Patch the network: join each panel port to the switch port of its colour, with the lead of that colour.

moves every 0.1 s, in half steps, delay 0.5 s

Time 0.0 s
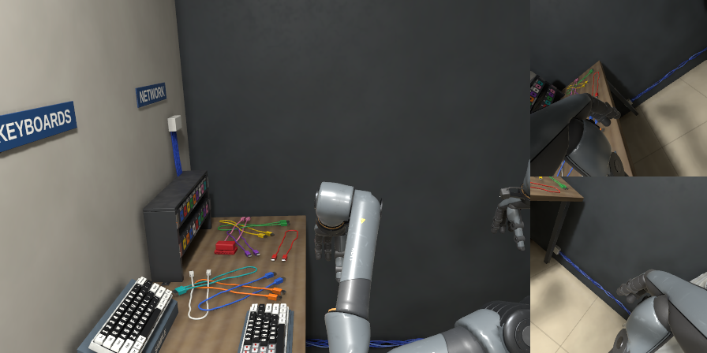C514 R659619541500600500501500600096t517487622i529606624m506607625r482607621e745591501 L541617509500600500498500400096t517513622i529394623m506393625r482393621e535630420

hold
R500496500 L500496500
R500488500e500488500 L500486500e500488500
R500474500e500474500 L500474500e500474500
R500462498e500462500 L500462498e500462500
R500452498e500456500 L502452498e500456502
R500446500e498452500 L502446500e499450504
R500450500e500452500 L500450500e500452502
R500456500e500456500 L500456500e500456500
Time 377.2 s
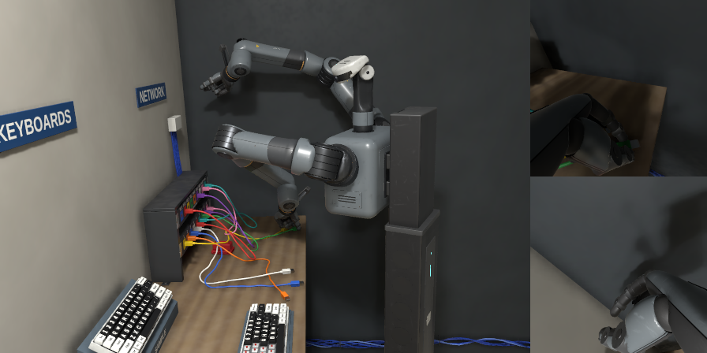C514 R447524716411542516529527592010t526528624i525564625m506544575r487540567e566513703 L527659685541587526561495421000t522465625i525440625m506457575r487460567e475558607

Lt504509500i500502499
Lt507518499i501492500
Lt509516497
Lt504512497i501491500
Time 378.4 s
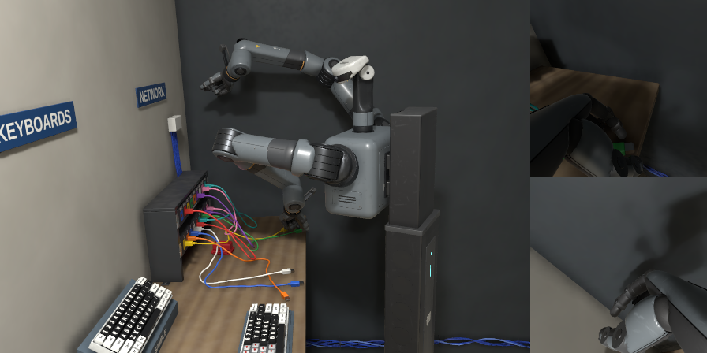C514 R447524716411542516529527592010t526528624i525564625m506544575r487540567e566513703 L531659683541587526561495421017t527478623i525434624m506457575r487460567e475560607

L494502497500508500500
L487502496500516500500
L482502497500520500500
L482502497500520500500
L484502497500520500500e495494483
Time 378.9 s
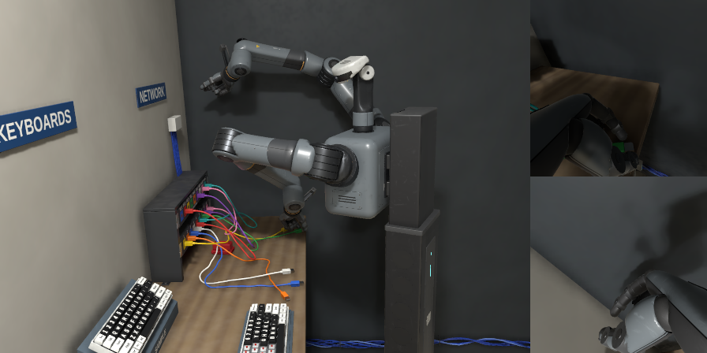C514 R447524716411542516529527592010t526528624i525564625m506544575r487540567e566513703 L531659683541587526561495421010t525473624i525436624m506457575r487460567e475560607

L487502496500518500500e493500481
L491502496500510500500e497500491
Le499498496
hold
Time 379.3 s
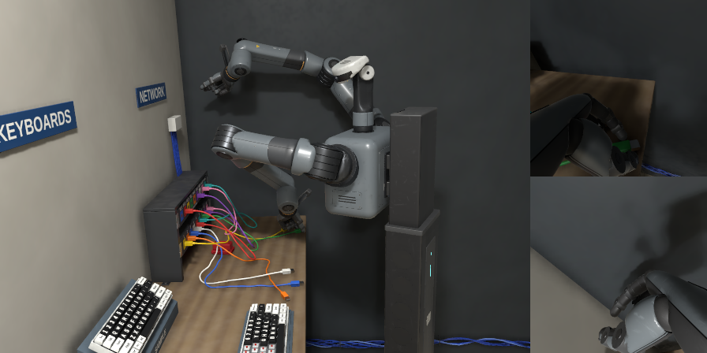C514 R447524716411542516529527592010t526528624i525564625m506544575r487540567e566513703 L528660682544587521551495414010t525472624i525436624m506457575r487460567e474557605

hold
hold
hold
L500504500
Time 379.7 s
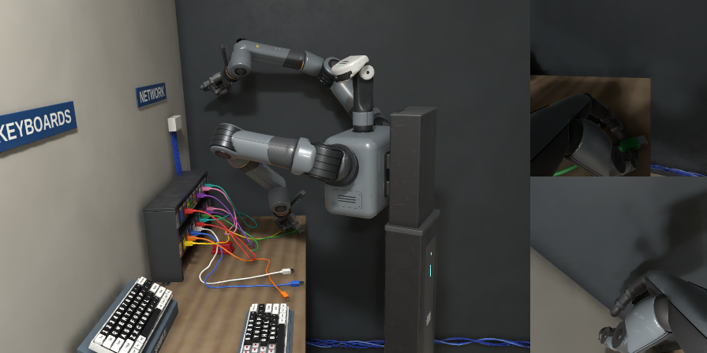C514 R447524716411542516529527592010t526528624i525564625m506544575r487540567e566513703 L526660681546587516542495410010t525472624i525436624m506457575r487460567e474556603

L500506500e495516493
L500506500
Li500499501
Li500498501
Li500497502
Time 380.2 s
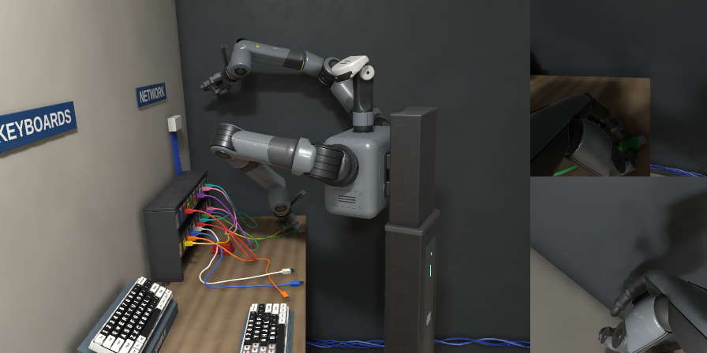C514 R447524716411542516529527592010t526528624i525564625m506544575r487540567e566513703 L526660681546587516543495410010t525472624i525436624m506457575r487460567e474556602

Lt500495500i500499501
Lt500492500i499511498
Li499515495
Lt500495500
Lt499492500
Lt498487499
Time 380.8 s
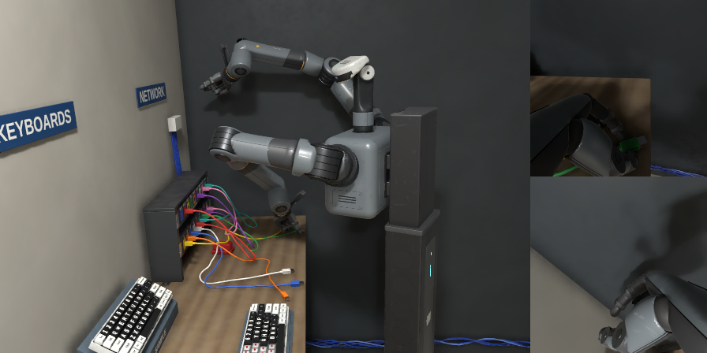C514 R447524716411542516529527592010t526528624i525564625m506544575r487540567e566513703 L526660681546587517542495410009t525472624i525437624m506457575r487460567e473558601

Lt498483497
Lt498480495
Lt498479493
Lt497483494
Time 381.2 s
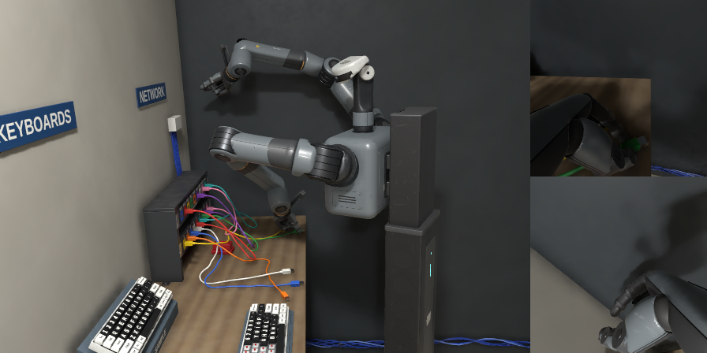C514 R447524716411542516529527592010t526528624i525564625m506544575r487540567e566513703 L526660681546587517543495410003t526469624i524443624m506457575r487460567e473558601

Lt497488495
hold
hold
L496484499e499490492
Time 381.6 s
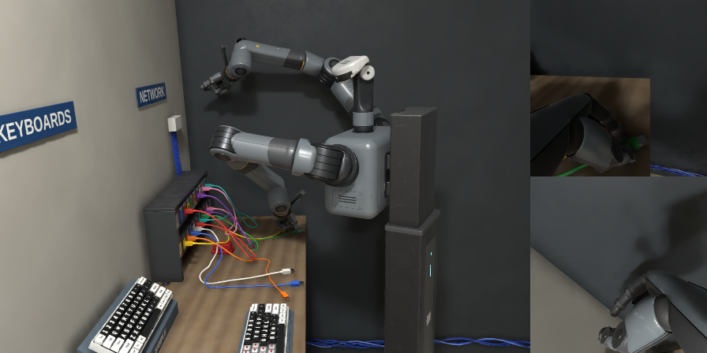C514 R447524716411542516529527592010t526528624i525564625m506544575r487540567e566513703 L526660681546587517542495410001t525466626i525440624m506457575r487460567e473557601

L494458499e503470484
L487424496500494500500t504498500e510436469
L479402492500484500500t508496499e520412459
R501498496 L466396488502470500500t510494498e522416443
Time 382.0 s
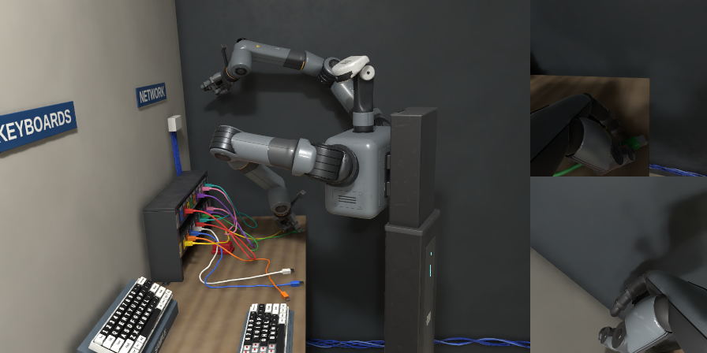C514 R447524716411542516529527592010t526528624i525564625m506544575r487540567e566513703 L526660681546587516542495410001t524466625i525440624m506457575r487460567e473557601

L456404482502456500500t508487496i499511496
L449420479500452500500t503483495i499511496
L445432478500450500500t496479493i499512495
L445442476500448500500
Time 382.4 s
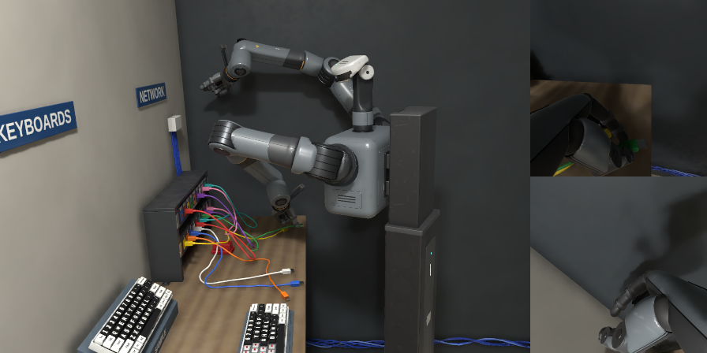C514 R446525716411542516529527592010t526528624i525564625m506544575r487540567e566513703 L524652681546587517544494410001t522467625i525440624m506457575r487460567e474550598

R504500503 L447452476500448500500e515476462
L448458474500450502500t493496499
L448462472500450502500t492495499
L446466470500448500500t492492498
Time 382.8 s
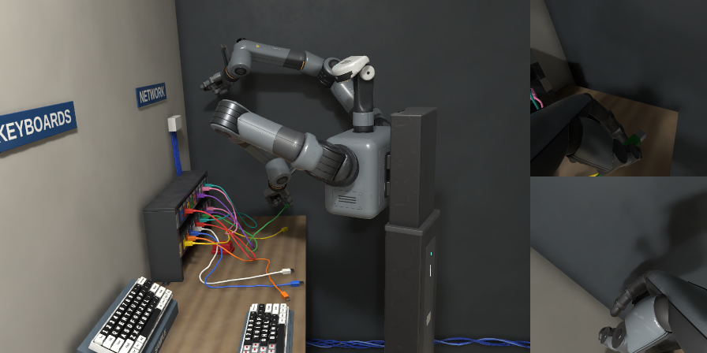C514 R447524716411542516529527592010t526528624i525564625m506544575r487540567e566514703 L515631678538587530568496427002t532468625i524443624m506457575r487460567e478536584

R498500500 L446470470500448500500t497485497
L446474470500448502500t504480495
L449478468500448502500t511475492e508486503
L451480469500448502500e507486507
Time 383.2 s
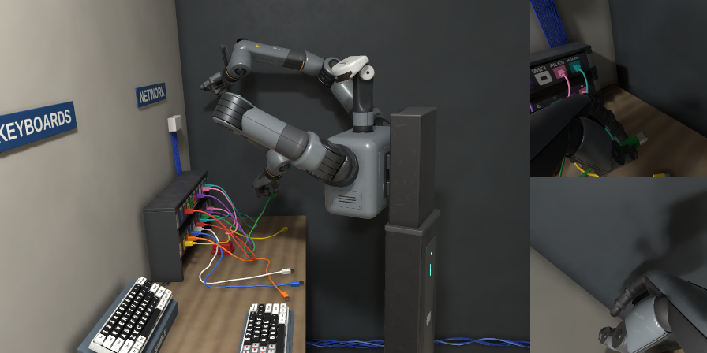C514 R447524716411542516529527592010t526528624i525564625m506544575r487540567e566513703 L503620673524587542590496457001t526467624i525441624m506457575r487460567e481531575

L451482467500448502500e504490509
L451486465498448502500t502496498e502494513
L453488465498448502500t500496498e501494514
L453488465500448502500t499494497e499496516
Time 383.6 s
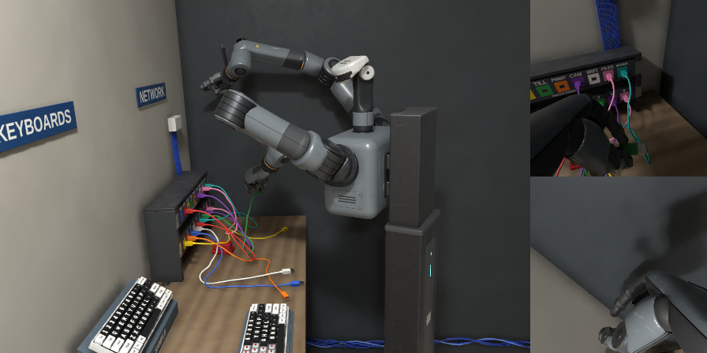C514 R447524716411542516529527592010t526528624i525564625m506544575r487540567e566513703 L493614667509587548599496489002t517469625i524444623m506457575r487460567e483529571

L455490466500450502500t498487496e499498516
L457494466498450502500t498480494
L459496468498450500500t498475493
L459498468500448500500e502496525
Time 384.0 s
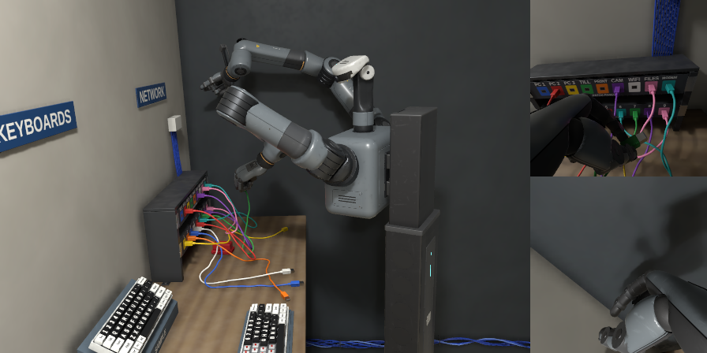C514 R447524716411542516529527592010t526528624i525564625m506544575r487540567e566513703 L480609659487587547595497532001t526466625i525441624m506457575r487460567e484527572

L461502469500448502500
L463504471498450502500t505498500
L463508471498450500500t509497499
L460512473500450500500t511495498
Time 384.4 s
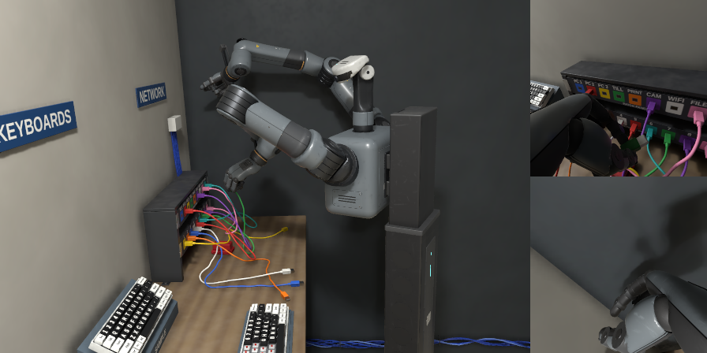C514 R447524716411542516529527592010t526528624i525564625m506544575r487540567e566513703 L470607651470587538576498565003t524470625i524444623m506457575r487460567e484526575

L461516477500452502500t507487496
L466520484498462502500t501480493i499511495
L473520491498476500500t494475492
L484512497500490500500
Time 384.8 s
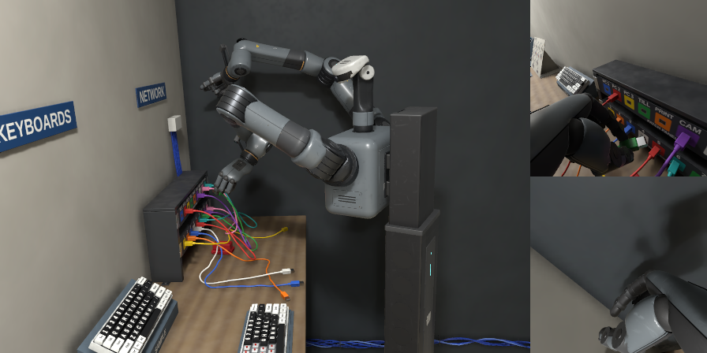C514 R447524716411542516529527592010t526528624i525564625m506544575r487540567e566513703 L461607644457587523546499589001t522466625i525441624m506457575r487460567e483527580

hold
Lt497496500
L502498500500500500500t497495500
Lt496492499
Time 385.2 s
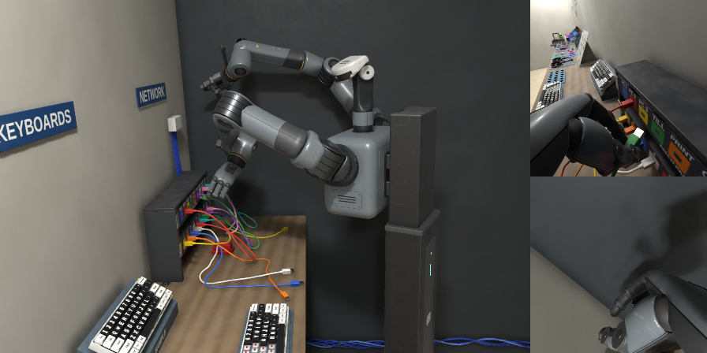C514 R447524716411542516529527592010t526528624i525564625m506544575r487540567e566513703 L453611638452587507514500599002t533469625i524445623m506457575r487460567e480531584

Lt498484496
Lt500477492
Lt503475491
hold
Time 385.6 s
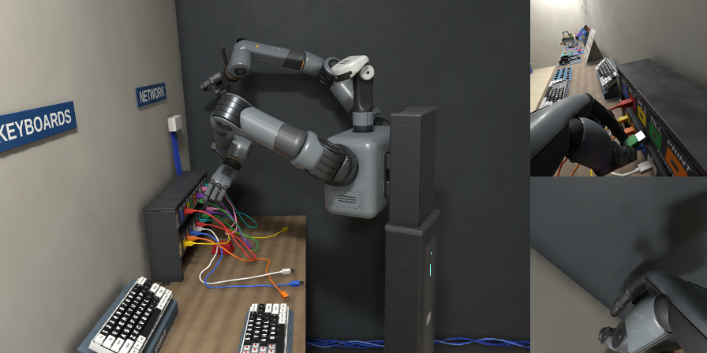C514 R447524716411542516529527592010t526528624i525564625m506544575r487540567e566513703 L451612638451587504509500600002t526467625i525442624m506457575r487460567e480533585

hold
hold
L494502497502496490500
L489504496504494480500
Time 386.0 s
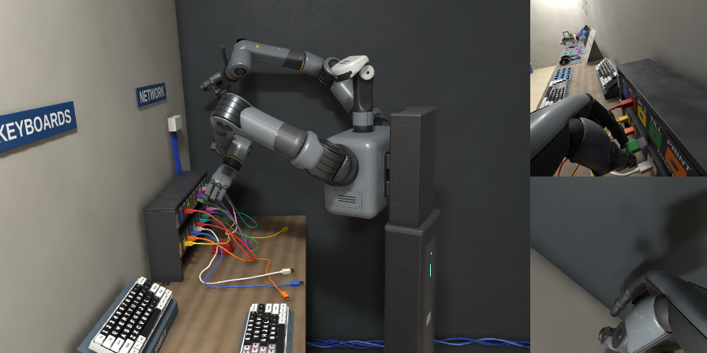C514 R447524716411542516529527592010t526528624i525564625m506544575r487540567e566513703 L451612638451587504509500600003t522470626i524445623m506457575r487460567e480533586

L485504495502492476500
L485504495502492478500
hold
L498500500501498496500
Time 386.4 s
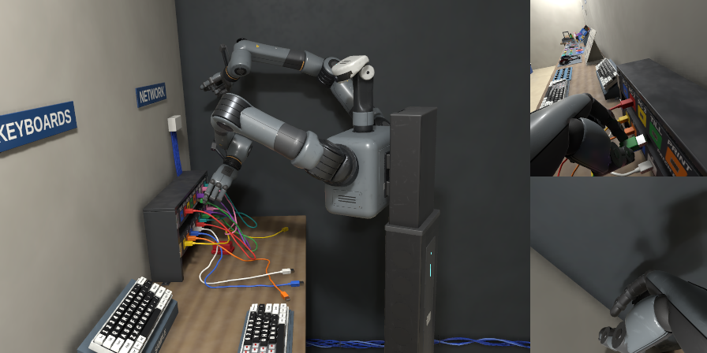C514 R447524716411542516529527592010t526528624i525564625m506544575r487540567e566513703 L451612638451587504509500600001t522466624i525441624m506457575r487460567e480533586

hold
hold
L496500499498502500500
L492498501496504499500
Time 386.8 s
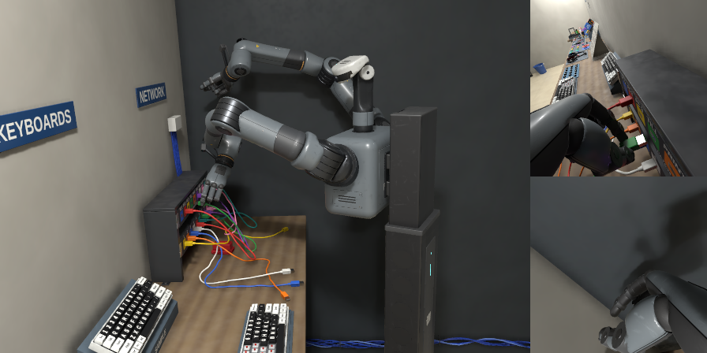C514 R447524716411542516529527592010t526528624i525564625m506544575r487540567e566513703 L448613637465594504503497600001t522466624i525441624m506457575r487460567e478535583

L489498502496502501500
L489498502
L491498503
L491496503
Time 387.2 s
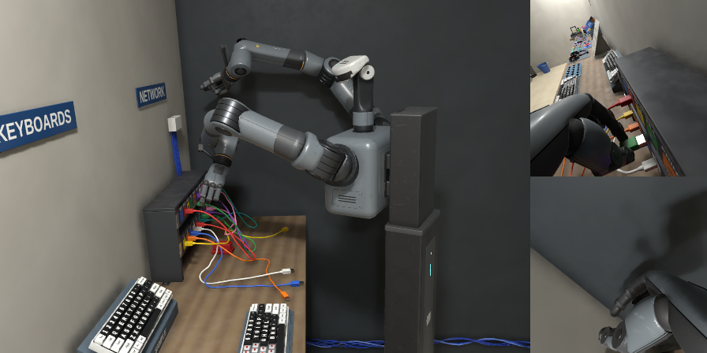C514 R447524716411542516529527592010t526528624i525564625m506544575r487540567e566513703 L448613637467594504502497600001t522466624i525441624m506457575r487460567e478535583

L491496503
L491494503
hold
L493498503
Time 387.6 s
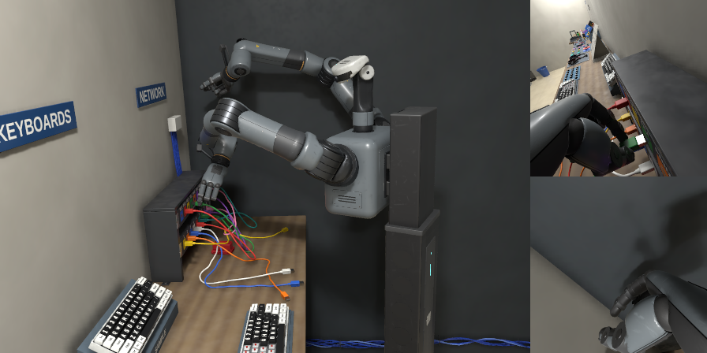C514 R447524716411542516529527592010t526528624i525564625m506544575r487540567e566513703 L446613637467594502503499600001t522466624i525441624m506457575r487460567e478536584

hold
hold
L496500501501500508500
L495502503501500514500
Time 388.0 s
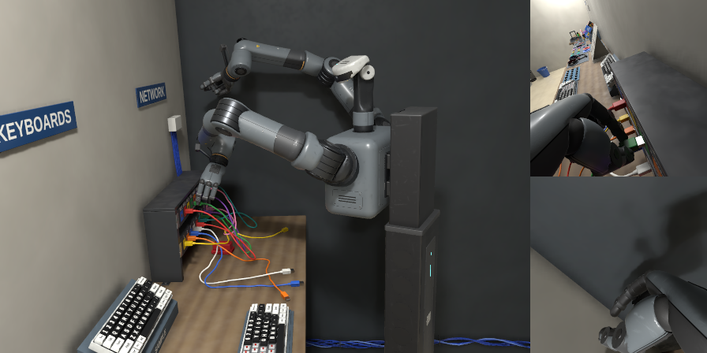C514 R447524716411542516529527592010t526528624i525564625m506544575r487540567e566513703 L445612638467594502503499600000t522465624i525440624m506457575r487460567e478536585

L495502503503500519500e507488505
L496500501503502519500
L494500501502502513500
L493500503
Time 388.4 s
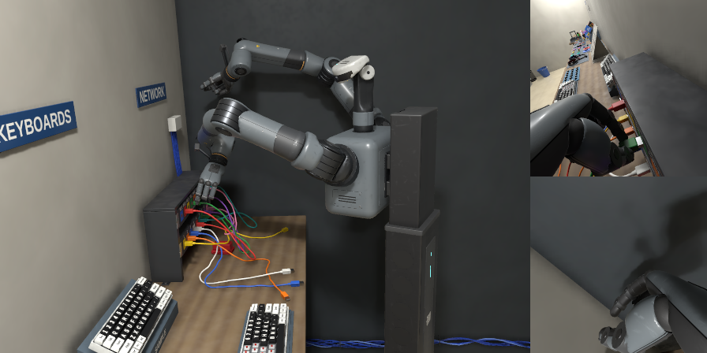C514 R447524716411542516529527592010t526528624i525564625m506544575r487540567e566513703 L444612638467594502503499600000t522465624i525440624m506457575r487460567e478536585

hold
hold
Lt505508500i500499499
Lt509514499i501492499
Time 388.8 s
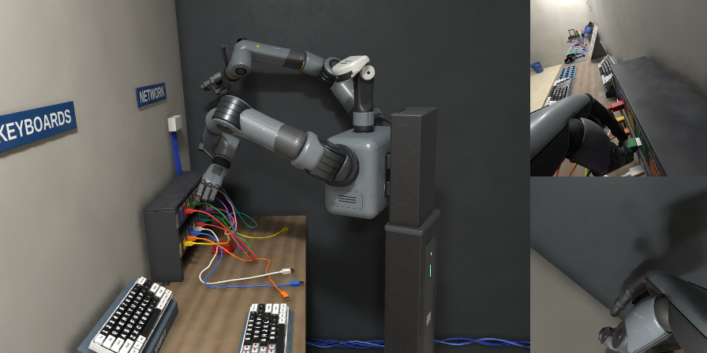C514 R447524716411542516529527592010t526528624i525564625m506544575r487540567e566513703 L444612638456590503504499600000t521465624i525440624m506457575r487460567e479534586

L496500501t512518498
Lt506509499i501492500
Lt498498501i500500501
Lt494492501i500503501
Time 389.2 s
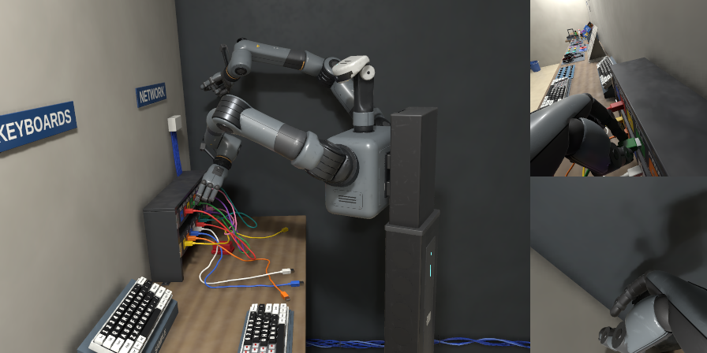C514 R447524716411542516529527592010t526528624i525564625m506544575r487540567e566513703 L444612638455589503504498600000t521465624i525440624m506457575r487460567e479534586

L500500498i500504501
Lt497496500
L500500500500498500500
Lt499499500i500501500
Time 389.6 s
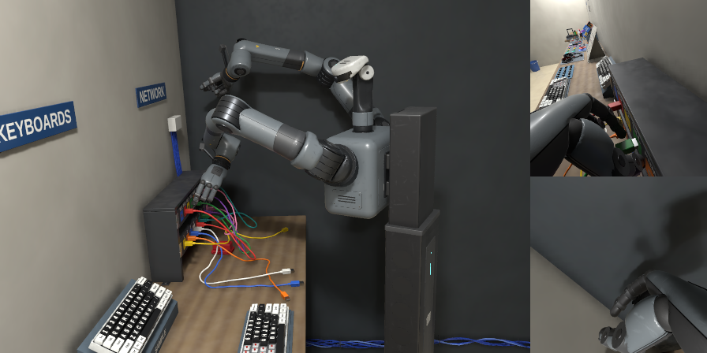C514 R446524716411542516529527592010t526528624i525564625m506544575r487540567e566513703 L443612638454589503504498600020t532481623i525432623m506457575r487460567e479534586

hold
hold
L511502498500504502500
L519504497499506504500
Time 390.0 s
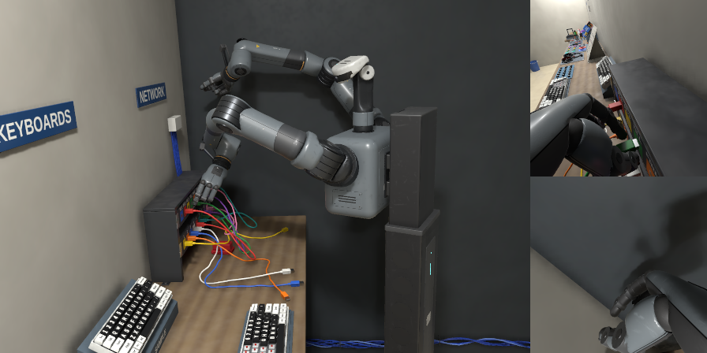C514 R447524716411542516529527592010t526528624i525564625m506544575r487540567e566513703 L443612638454589503504498600011t526473624i525435625m506457575r487460567e479534586

L523504496499506506500
L521504496497506504500
L514502499498504502500
hold
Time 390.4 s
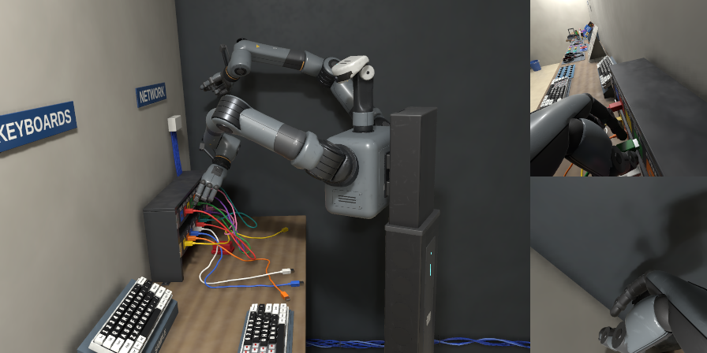C514 R447524716411542516529527592010t526528624i525564625m506544575r487540567e566513703 L443612638454589503504498600009t525472624i525436625m506457575r487460567e479534586

hold
hold
L500502500
L500506502
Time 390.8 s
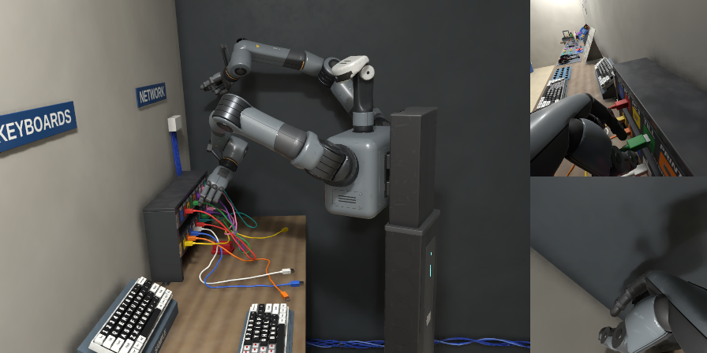C514 R447524716411542516529527592010t526528624i525564625m506544575r487540567e566513703 L448613637452587504508500600009t525472624i525436625m506457575r487460567e480533585

hold
hold
hold
Lt500493500i499507500
Lt500489500i499512498
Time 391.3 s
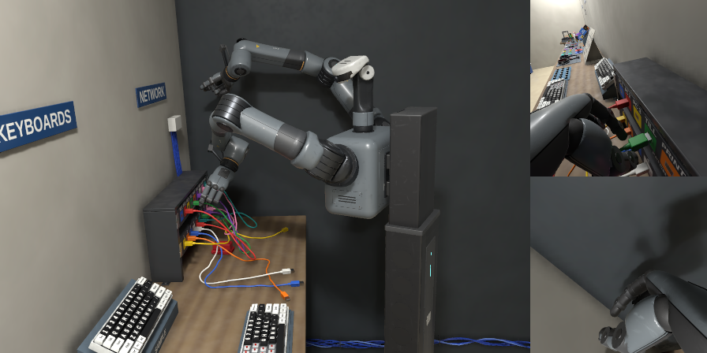C514 R447524716411542516529527592010t526528624i525564625m506544575r487540567e566513703 L448614637452587504509500600009t525472624i525436625m506457575r487460567e480533586

Lt500490500i499512497
Lt500492499i499511496
L500500500t501489498i499514494
Lt502485496i499516493
Lt502482494i499517492
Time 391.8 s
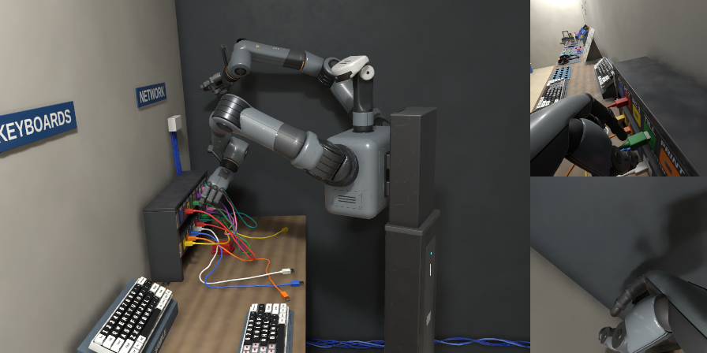C514 R447524716411542516529527592010t526528624i525564625m506544575r487540567e566513703 L448614638452587504509500600007t525471624i525437625m506457575r487460567e479533586

Lt503479492
Lt503477491
Lt503477490
hold
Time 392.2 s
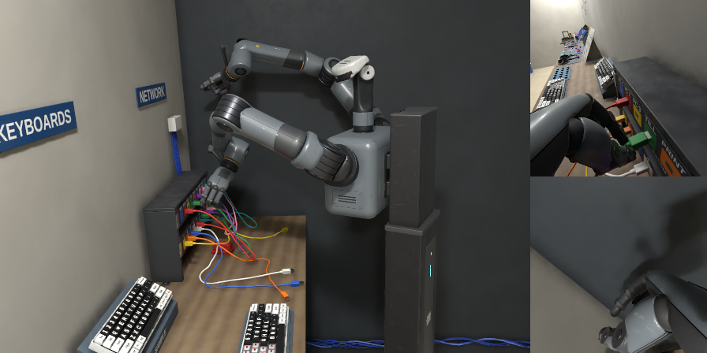C514 R447524716411542516529527592010t526528624i525564625m506544575r487540567e566513703 L448614638452587504509500600000t524465625i524445624m506457575r487460567e479533586

hold
L494498501
L488498500
L482496499
L478498498
R494502499 L474500499t502496499i500507497
L469500501t503493498i499511495
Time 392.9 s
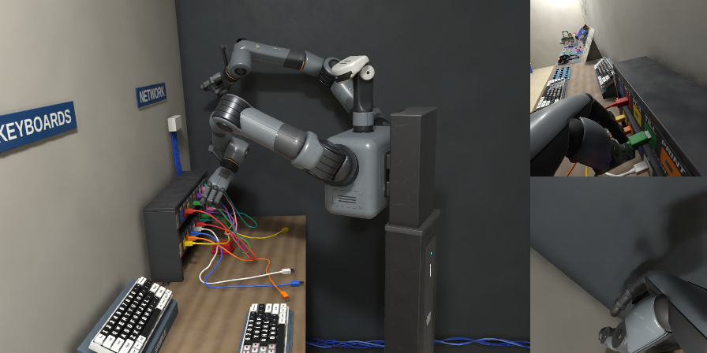C514 R447524716411542516529527592010t526528624i525564625m506544575r487540567e566513703 L448614638452588504509500600000t525463624i524445624m506457575r487460567e479533586

L469502503t505490497i499514493
L467500504t507486496i499516492
L462500505t509483494i499516492
L458502507t511479492
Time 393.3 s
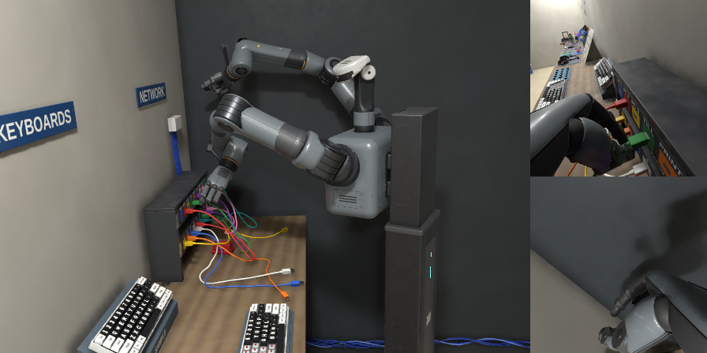C514 R448524716411542516529527592010t526528624i525564625m506544575r487540567e566513703 L447613638452588504509500600000t524463624i524445624m506457575r487460567e479534586

R485508503 L458502507
L462502507
L479502504
L495500503
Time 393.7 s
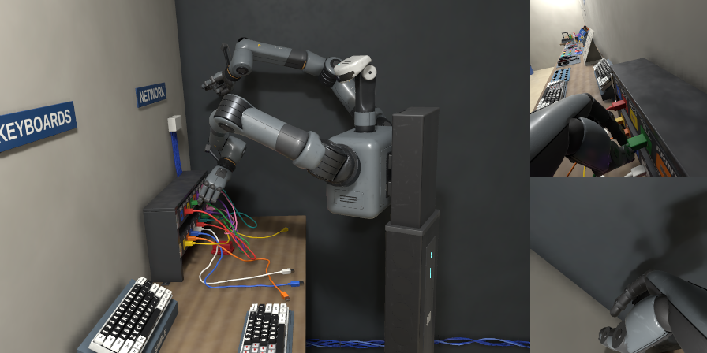C514 R448523715410542516529527592010t526528624i525564625m506544575r487540567e566513703 L446613637453588504509500600000t523465625i524446623m506457575r487460567e479534586

L497500504
hold
Lt501494498i500507498
L494498501t500491498i499510497
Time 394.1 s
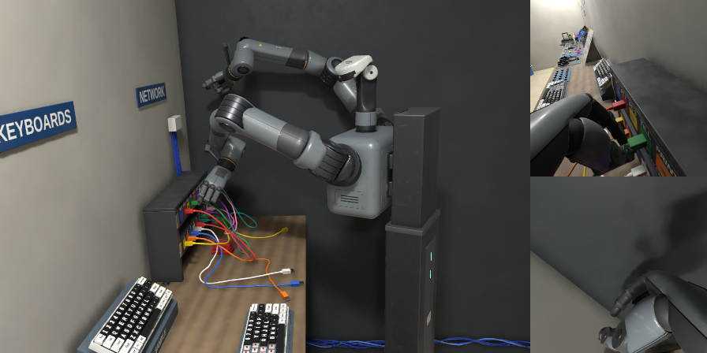C514 R449523715410541516529527592010t526528624i525564625m506544575r487540567e566513703 L446613637453588504509501600000t523464624i524446623m506457575r487460567e479534586

Lt500505499i500499499
Lt502512498i501492500
Lt505513497
Lt504515497i501492500
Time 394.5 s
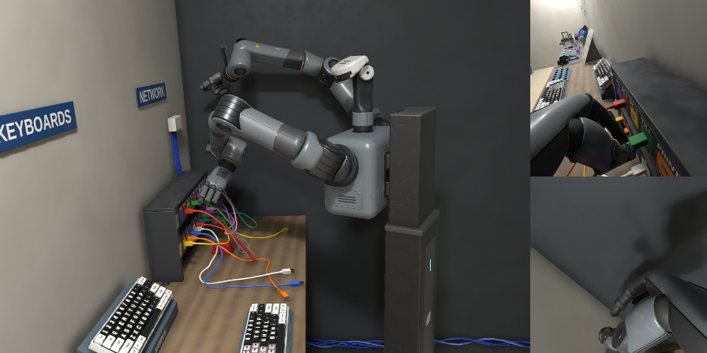C514 R447524716411542516529527592010t526528624i525564625m506544575r487540567e566513703 L447614638452588504509500600000t525464624i524446623m506457575r487460567e479534586

R500500500 Lt500503500i501493499
Lt497496502i500497500
L500500498t498493502i500500501
Lt499494501
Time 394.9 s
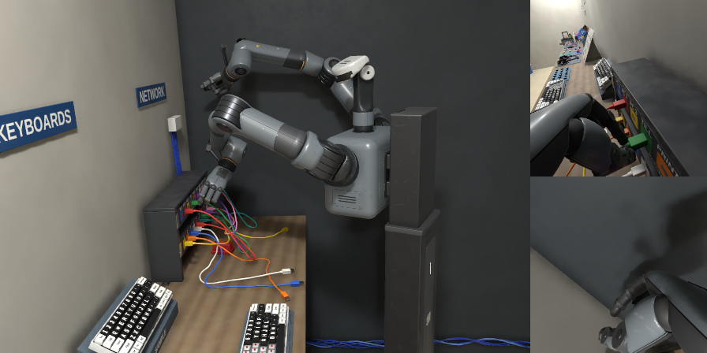C514 R447524716411542516529527592010t526528624i525564625m506544575r487540567e566513703 L446614637452588504509500600000t524467624i524445623m506457575r487460567e479534586

Li500502501
hold
hold
hold
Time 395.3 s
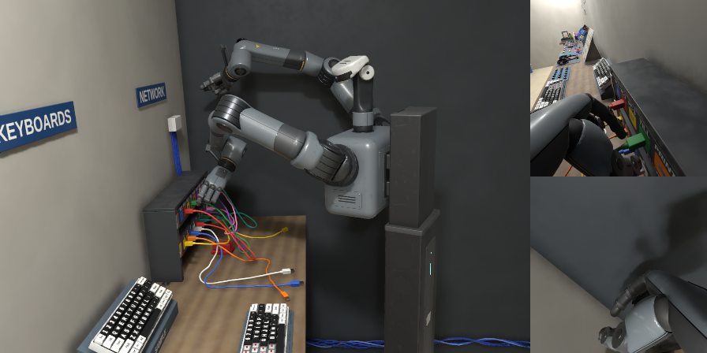C514 R447524716411542516529527592010t526528624i525564625m506544575r487540567e566513703 L446613638452587504509500600016t526478623i525434623m506457575r487460567e479534586

L500500502
hold
L502496500
L510484500
L518470499
L533466500
